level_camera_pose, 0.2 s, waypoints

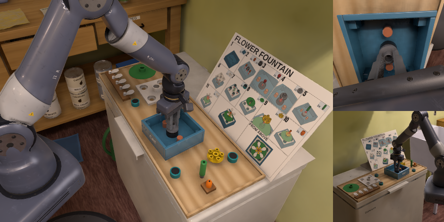R 23 673 686, 0 100 0, -68 -1 -73, 21. Base. Camera 746, 0 67 75, 100 0 0
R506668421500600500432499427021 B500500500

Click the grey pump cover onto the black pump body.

R506670421500600500432500427014
